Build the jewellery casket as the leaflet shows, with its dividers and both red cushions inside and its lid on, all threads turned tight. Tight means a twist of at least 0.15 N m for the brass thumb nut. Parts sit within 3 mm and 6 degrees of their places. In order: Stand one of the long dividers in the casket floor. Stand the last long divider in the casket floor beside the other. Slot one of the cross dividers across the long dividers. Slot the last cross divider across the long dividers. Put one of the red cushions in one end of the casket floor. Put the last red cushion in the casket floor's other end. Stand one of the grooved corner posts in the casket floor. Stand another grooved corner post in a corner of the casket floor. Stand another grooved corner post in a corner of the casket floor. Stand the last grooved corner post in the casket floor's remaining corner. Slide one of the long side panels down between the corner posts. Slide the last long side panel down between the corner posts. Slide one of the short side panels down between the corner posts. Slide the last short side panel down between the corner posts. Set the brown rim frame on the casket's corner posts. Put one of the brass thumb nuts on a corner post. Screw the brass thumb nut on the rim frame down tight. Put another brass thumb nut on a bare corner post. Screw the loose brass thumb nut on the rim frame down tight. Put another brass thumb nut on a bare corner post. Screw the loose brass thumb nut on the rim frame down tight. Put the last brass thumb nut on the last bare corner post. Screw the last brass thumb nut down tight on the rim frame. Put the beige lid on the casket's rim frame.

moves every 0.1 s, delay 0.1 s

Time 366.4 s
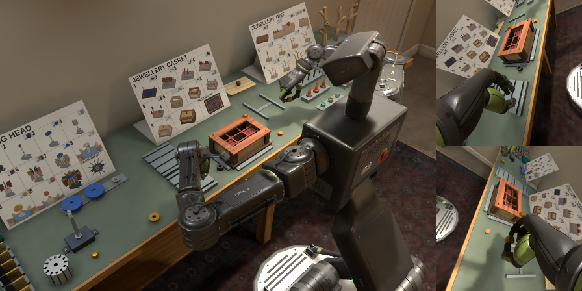C542 R565752588501600500413500451008t518530607i518561609m507545563r490543556l478542551e657709587 L480754491500600500486500401013t515467624i523439625m506439626r491460566l479461559e483699394

R475500470499482499500
R475501470500482500500
R474501469500482500500
R475501469500482500500
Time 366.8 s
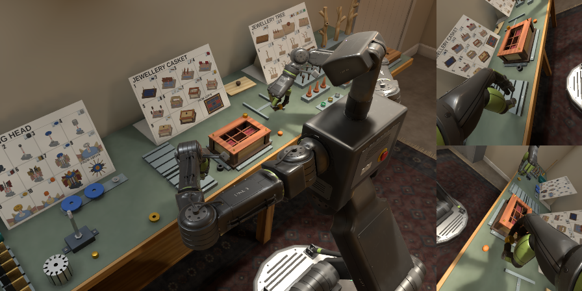C542 R552752574502600499432501427008t518530607i518561609m507545563r490543556l478542551e642712591 L480754491500600500486500401013t515467624i523439625m506439626r491460566l479461559e483699394

R475500470500482500500
R475501470500482500500
R480508476500483500500e465502500
R487516484500485500500
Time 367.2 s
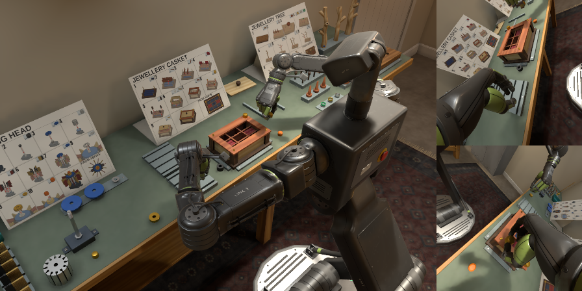C542 R543754563502600500454501411008t518530607i518561609m507545563r490543556l478542551e625714592 L480754491500600500486500401013t515467624i523439625m506439626r491460566l479461559e483699394

R495518492500489500500
R500517497500494501500
R502511500500497501500
hold
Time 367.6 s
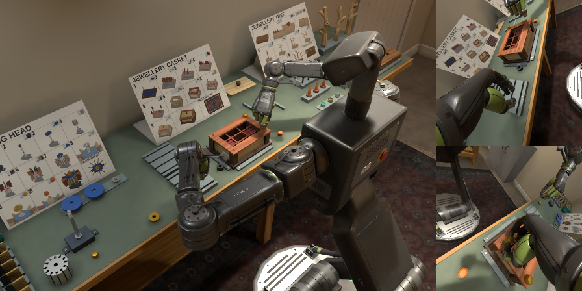C542 R542759561502600500461500408008t518530607i518561609m507545563r490543556l478542551e621717591 L480754491500600500486500401013t515467624i523439625m506439626r491460566l479461559e483699394

Rm500500501r500500501l501500501
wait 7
R502501500
hold
hold
hold
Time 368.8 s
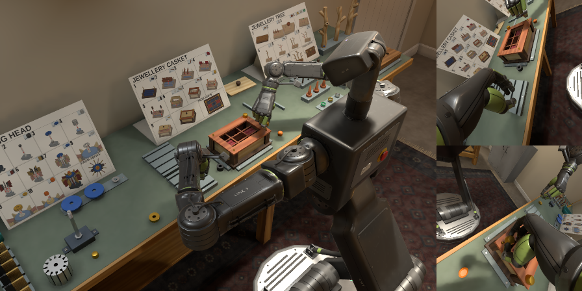C542 R542759561501600500462500408008t518530607i518561609m507545564r490543557l479542552e621717591 L480754491500600500486500401013t515467624i523439625m506439626r491460566l479461559e483699394

R502501500499500505500
R504503500499500510500
R504505501499500509500
R502506501
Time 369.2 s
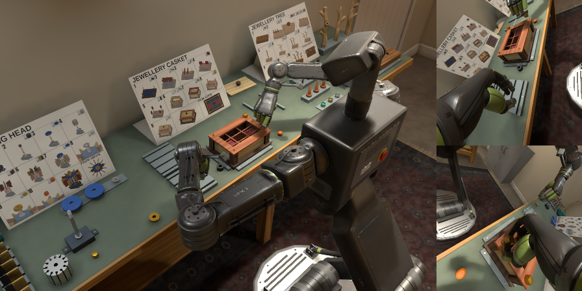C542 R542760562491600498462495408008t518530607i518561609m507545564r490543557l479542552e627719590 L480754491500600500486500401013t515467624i523439625m506439626r491460566l479461559e483699394

R501506500
R501507499
R501506500
R501506500
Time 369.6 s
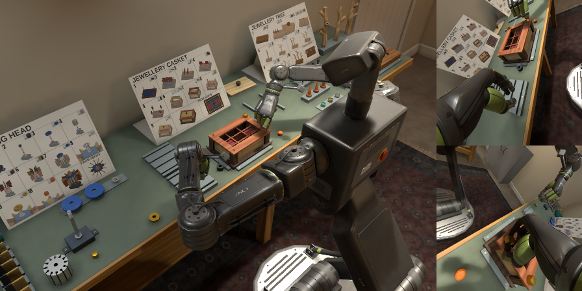C542 R542763561491600498462495408008t518530607i518561609m507545564r490543557l479542552e627721590 L480754491500600500486500401013t515467624i523439625m506439626r491460566l479461559e483699394

R501506500
R501506500
R501506500
R502505500
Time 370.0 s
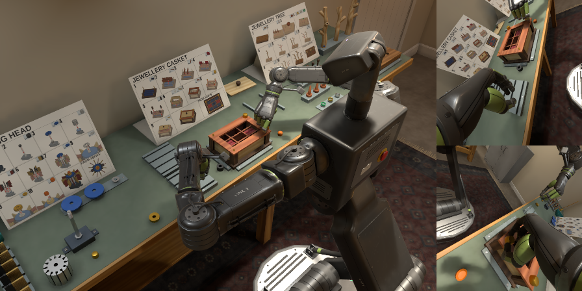C542 R542765561491600498462495408008t518530607i518561609m507545564r490543557l479542552e627722590 L480754491500600500486500401013t515467624i523439625m506439626r491460566l479461559e483699394

R502505500
R502505500
R501500500
hold
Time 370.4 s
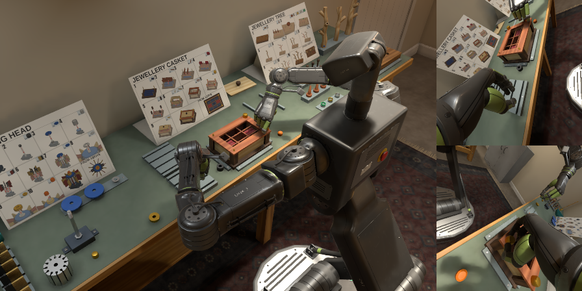C542 R542765561491600498462495408008t518530607i518561609m507545564r490543557l479542552e627722590 L480754491500600500486500401013t515467624i523439625m506439626r491460566l479461559e483699394

hold
hold
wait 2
R501500500499512500500t500502499i502492495
R501500501497526500500t500506497i502489493
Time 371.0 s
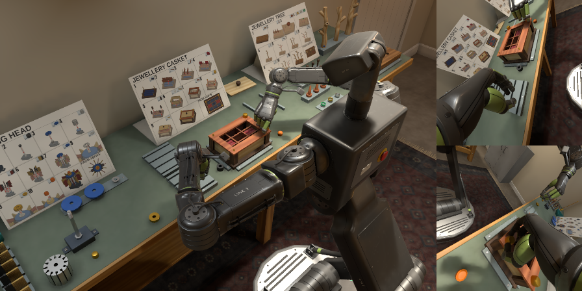C542 R542765561491600498456494411008t518530607i518561609m507545564r490543557l479542552e628722590 L480754491500600500486500401013t515467624i523439625m506439626r491460566l479461559e483699394

R501501501496536500500t500507497r499500499
R501500501496542500500i502488493m500500499
R501500500496544500500l500500499
R501501500496542500500
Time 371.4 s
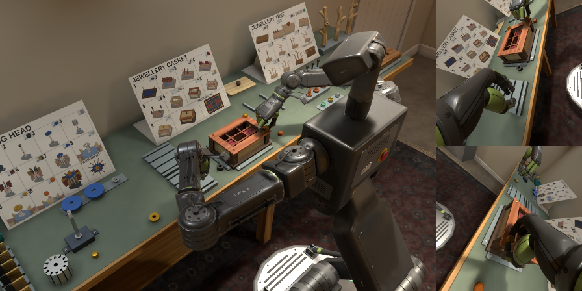C542 R542765562491600499413492451008t518530607i518561609m507545563r489543557l479542551e640721589 L480754491500600500486500401013t515467624i523439625m506439626r491460566l479461559e483699394

R501501500495540499500
R501501499495541499500
R501501499496543500500
R501501499496546500500
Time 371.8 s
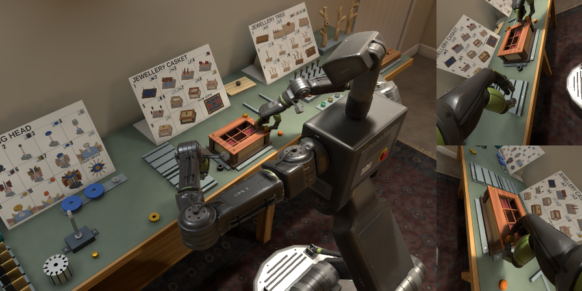C542 R542765562491600498401492511008t517530607i518561609m507545563r489543556l478542551e642725587 L480754491500600500486500401013t515467624i523439625m506439626r491460566l479461559e483699394

R501502499495551499500
R501502500494554499500
R501502500495555499500
R501502499496550499500
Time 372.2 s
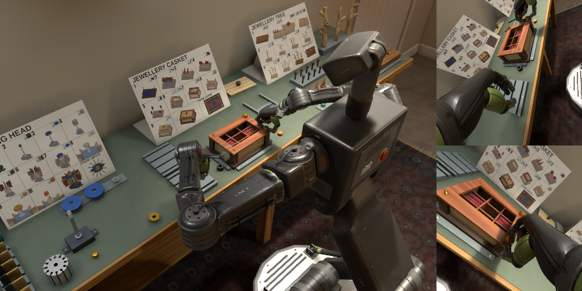C542 R542765562490599498445496583008t517530607i518561609m507545563r489543556l478542551e627738582 L480754491500600500486500401013t515467624i523439625m506439626r491460566l479461559e483699394

R501502499496539499500e457514487
R500502498496529498500e465482506
R500502498497525498500e466450521
R501501499497526498500e466439521
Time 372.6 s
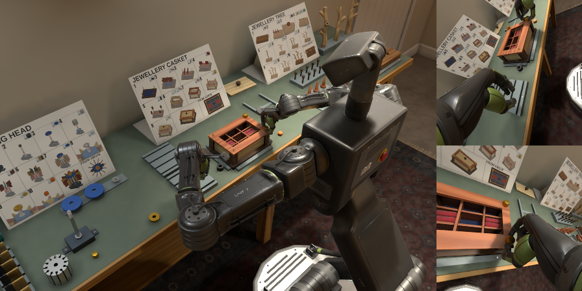C542 R542765562489599498481500598008t517530607i518561608m507545563r489543556l478542551e612732584 L480754491500600500486500401013t515467624i523439625m506439626r491460566l479461559e483699394

R502501500497529498500e466445512
R502501500497527498500e471458504
R501501500498517499500e483476501
R501501500499506499500
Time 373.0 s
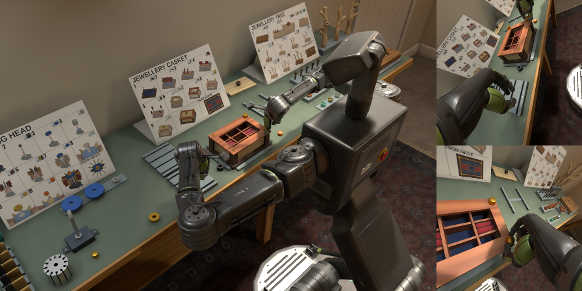C542 R542765562490599499516503599008t517530608i518561608m507545563r489543556l478542551e601715586 L480754491500600500486500401013t515467624i523439625m506439626r491460566l479461559e483699394

hold
hold
R501501500499499499500t501505498i502492496e499494501
R501501500500496500500t500501499i500497499e500490502
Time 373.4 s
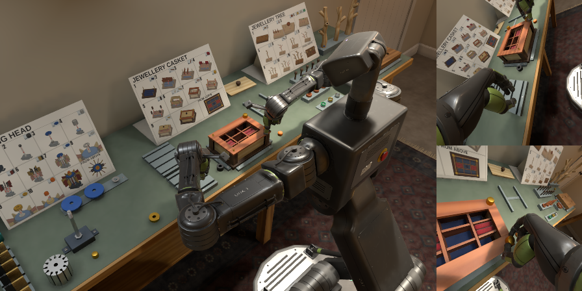C542 R542765562491600499516503599009t518529608i518561608m507545563r489543556l478542551e600714587 L480754491500600500486500401013t515467624i523439625m506439626r491460566l479461559e483699394

R501501500501487500500t500499500i500501500e507489505
R500501500502476500500t499496500i499503500
R500501501503463500500t499495501i499505500
R502501500504453501500e539480513
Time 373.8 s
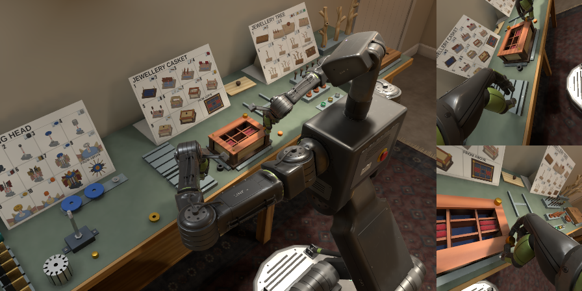C542 R541766562491600498473500596015t517525608i517565608m507545563r489543556l478542551e607709590 L480754491500600500486500401013t515467624i523439625m506439626r491460566l479461559e483699394

R502500500505448501500t500500499i500503500m500499504r500499502l500499503
R502500500505448501500t500502498m500499506r501497504e549481508
R502500499505448501500i500501499m500500506r500498506l501498506
R501500499505448502500m500500506r500499503e543481501
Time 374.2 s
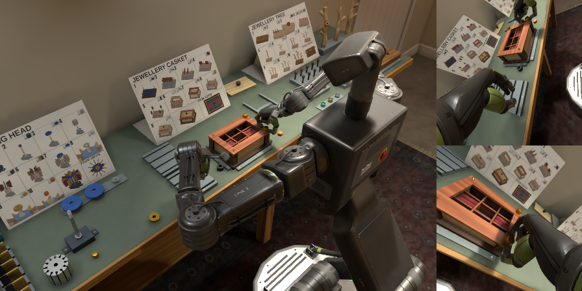C542 R542766562492600498419494558014t517526607i517567608m507544568r490540560l478540554e626702593 L480754491500600500486500401013t515467624i523439625m506439626r491460566l479461559e483699394

R501500500504451502500m500500505r500500502l500500503
R501500500504454501500m500499504r500500502l500500502
R501500500503463502500l500500502
R500499500502475502500r500500502e497475498
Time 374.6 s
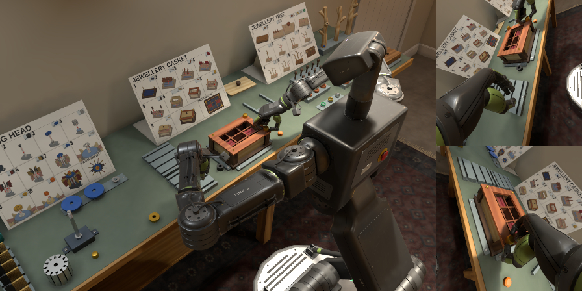C542 R542766562491600499400491495014t517526607i517567607m507543574r490540563l478539558e635692593 L480754491500600500486500401013t515467624i523439625m506439626r491460566l479461559e483699394

R500500500501482501500r500500502
R500500499501484500500r500500502l501500501
R501500500501485500500
R501501501502486501500
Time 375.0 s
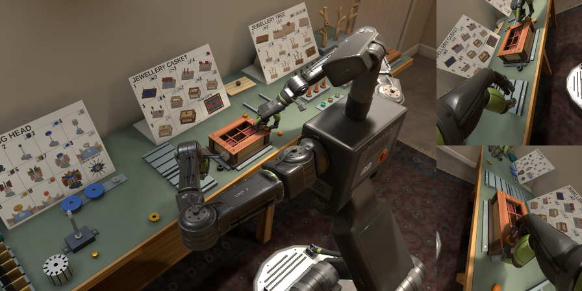C542 R542765561492600498405491470014t517527607i517567607m507543574r490540566l479539560e630681592 L480754491500600500486500401013t515467624i523439625m506439626r491460566l479461559e483699394

R500501502503485501500e500504501
R501501500503480500500
R502502499502475500500e511542505
R502502499502473500500e506542503 Le500502500
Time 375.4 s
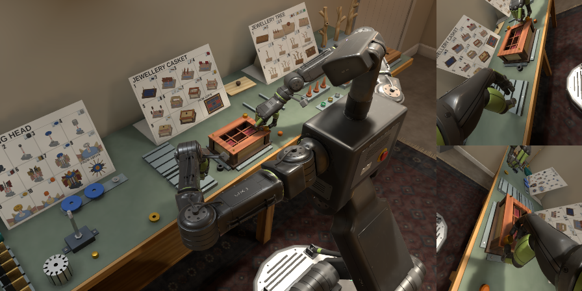C542 R542766562491600499418492444014t517527607i517567607m507543574r490540566l479539560e632690593 L480754491500600500486500401013t515467624i523439625m506439626r491460566l479461559e483699394

R503501500503469501500
R502500500504460501500
R501501499505452501500e465512499
R500501498505448501500 Le500498500
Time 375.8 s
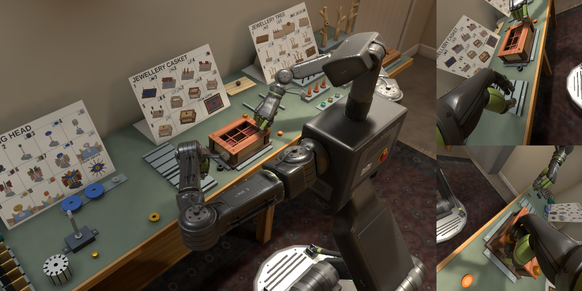C542 R542765562491600498462495408014t517527607i517567607m507543574r490540566l479539560e625701593 L480754491500600500486500401013t515467624i523439625m506439626r491460566l479461559e483698394

R501502499505448501500e454500495
R503503498506448500500
R502499499506451501500
R502501500505459500500e464494490
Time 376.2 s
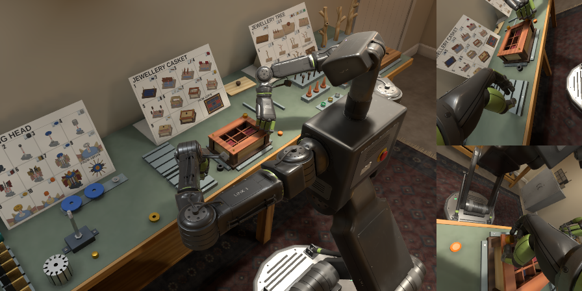C542 R542765561490599497536501407014t517527607i517567607m507543574r490540566l479539560e607701590 L480754491500600500486500401013t515467624i523439625m506439626r491460566l479461559e483699394

R502502501504471500500 Le500500500
R501501501503485500500
hold
hold
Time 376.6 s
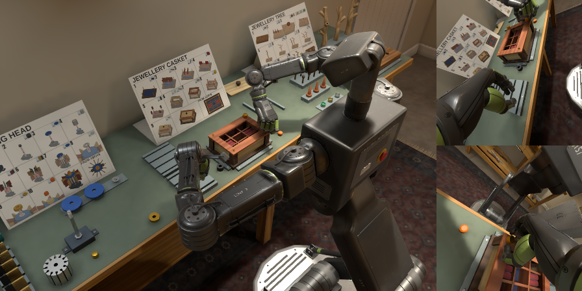C542 R542765562491600498560504420014t517527607i517567607m507543574r490540566l479539560e600700588 L480754491500600500486500401013t515467624i523439625m506439626r491460566l479461559e483699394

hold
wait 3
Rt501505500i501495500
R502501499500503500500
R502501499499513500500i500495500
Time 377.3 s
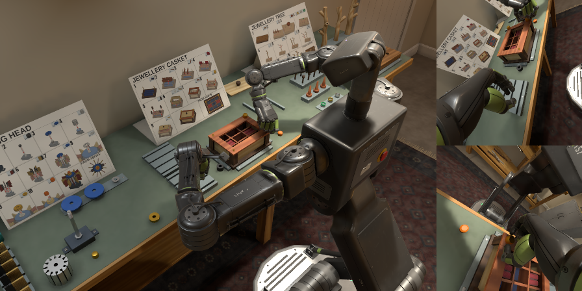C542 R542765561491600498559504420010t517529607i518565608m507543574r490540566l479539560e601700588 L480754491500600500486500401013t515467624i523439625m506439626r491460566l479461559e483699394

R502500500497525500500t500498499i500495500e518500506
R502500500496537500500t500499499i500499500
R502501501495547500500t501504498i501496498m500500498r500500498l500500498e540498510
R501501501495551500500t501508497i502493496m500500497r500500497
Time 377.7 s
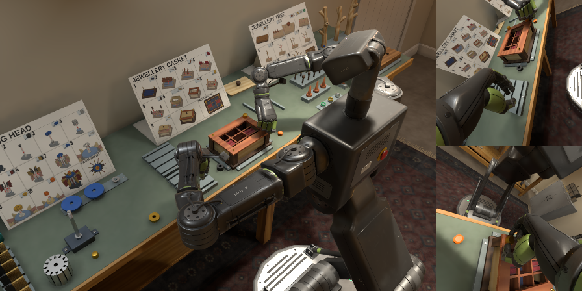C542 R543765561491600498520500402009t517528606i518562608m507543574r490540566l479539560e613701592 L480754491500600500486500401013t515467624i523439625m506439626r491460566l479461559e483699394

R500500501495552500500i501493496m500500497l501500497
R500499502495552500500t500507497i501492496m500500497r500500497e544491503
R500500502494550500500m500500497r500500497l501500498
R500499501495541501500m500500497l500500498
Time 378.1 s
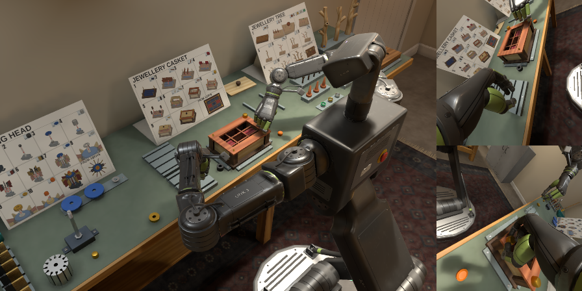C542 R543766561492600499446494416007t518531606i518562608m507543570r490540562l479539557e630698594 L480753491500600500486500401013t515467624i523439625m506439626r491460566l479461559e483699394

R500499501497531501500m500500497r500500497l500500498e515478499
R500499501498526500500m500500497l500500498
R499499501498525500500
R500499501497523500500m500500497r500501498l500501498e496471497
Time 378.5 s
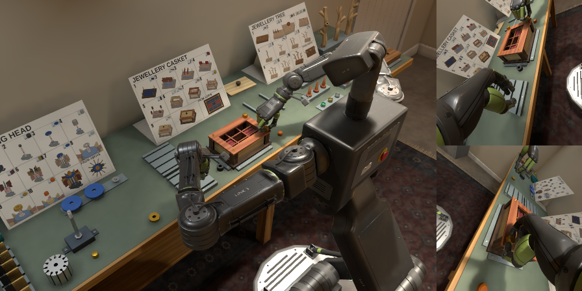C542 R543766561492600499414492450007t518531606i518562608m507543566r490540559l479540554e633689593 L480754491500600500486500401013t515467624i523439625m506439626r491460566l479461559e483699394

R500500500497520500500
R501500500498518500500
R501500500498518500500m500502499r500501499l500501499
R501500500498519500500t500503498i501494496r500501499
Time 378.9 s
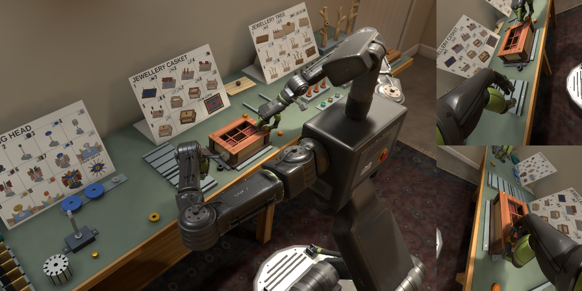C542 R542766561491600498402491481007t517531606i518562608m507544563r490541557l478541552e634689593 L480754491500600500486500401013t515467624i523439625m506439626r491460566l479461559e483699394

R501501500498524499500t501500499i501496497l500501499
R501501500497534499500r499501499e499523501 Le500499500
R501501501496543500500
R501501501495549500500t500501499e475520501
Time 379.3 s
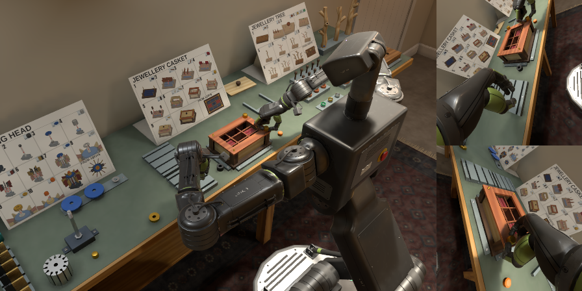C542 R542766561492600498402492521008t518531606i518562607m507545563r490542556l478542551e634700593 L480754491500600500486500401013t515467624i523439625m506439626r491460566l479461559e483699394

R502501500495552500500t500502499i501495498r500501500
R502501500495552499500t500503499i501494498e451514496
R502501500495552499500t500504498i501493497
R503501500495553499500t500505497i501492496e449513489
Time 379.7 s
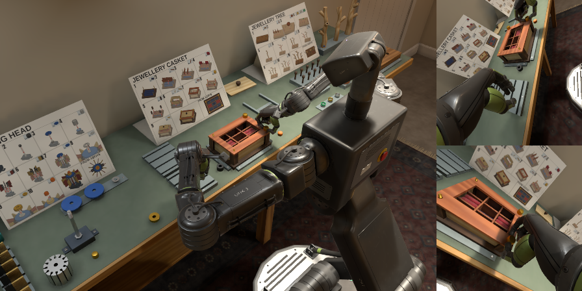C542 R542765562490600498444496583008t518531606i519562608m507545563r490543556l478542551e615707592 L480754491500600500486500401013t515467624i523439625m506439626r491460566l479461559e483699394

R503502499495550498500t500506497i501492496e452502488
R503502498495541498500e460484490
R503501498497530499500e472479493
R503501499498517499500r500500499
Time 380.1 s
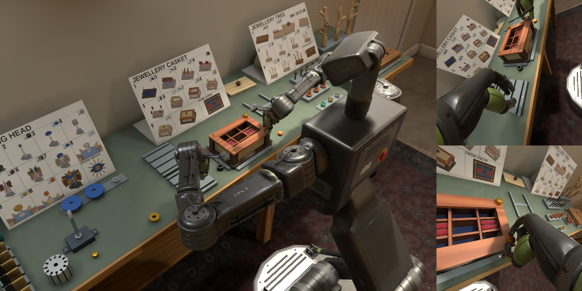C542 R542765562490599498507502600008t518531606i519562607m507545563r490543556l478542551e599704588 L480754491500600500486500401013t515467624i523439625m506439626r491460566l479461559e483699394

hold
hold
hold
hold
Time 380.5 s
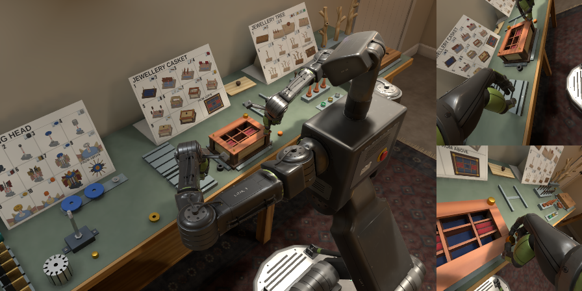C542 R542765562490600498517503599008t518531606i519562607m507545563r490543556l478542551e598704587 L480754491500600500486500401013t515467624i523439625m506439626r491460566l479461559e483699394

Re502507500
Re503515499
R502502500t500503498i500495498e503514499
R502502500500498500500t500501500i500499500e503507500
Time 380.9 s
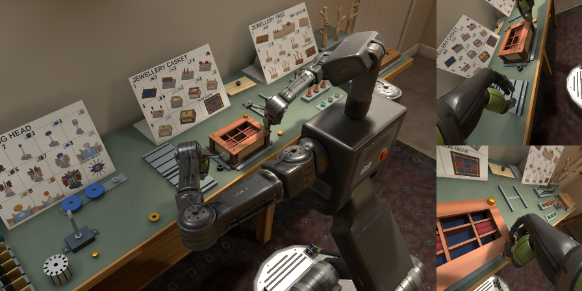C542 R542765562491600498517503599008t518531606i519562607m507545563r490543556l478542551e599709587 L480754491500600500486500401013t515467624i523439625m506439626r491460566l479461559e483699394

R502502500501493500500t500498500i500502500e504498502
R502502500501483500500t499496500i500504500
R502501500502470501500
R501500500504458501500
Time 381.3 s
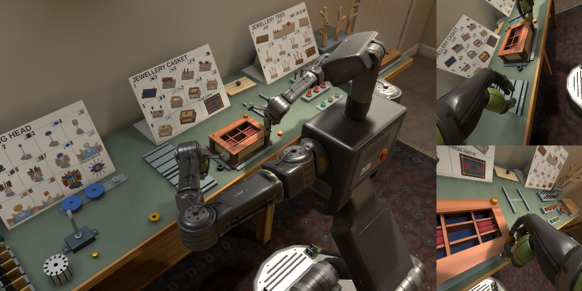C542 R542766562491600498499502600012t518528607i518565607m507545563r490543556l478542551e604707589 L480754491500600500486500401013t515467624i523439625m506439626r491460566l479461559e483699394

R501500500505451501500m500499505r500498503l500500502e539481511
R501500500505448502500i499501500m500498507r500498506l500499503
R501500500505447502500m500498507r500499505l501497504e550482506
R501500500505448501500m500500506r500500503l501498505
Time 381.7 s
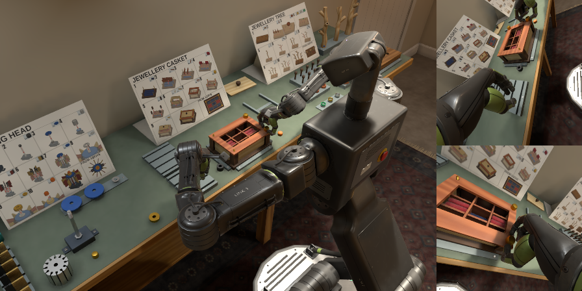C542 R542766561492600498426495567013t517527607i517567607m507543569r490541561l478540554e623700593 L480754491500600500486500401013t515467624i523439625m506439626r491460566l479461559e483699394

R501500500505449502500m500500504r500500502l500500503e541480500
R501500500504450502500r500500502l500500503
R501500500503456502500m500500502r500500502
R500498501502472502500r500500502
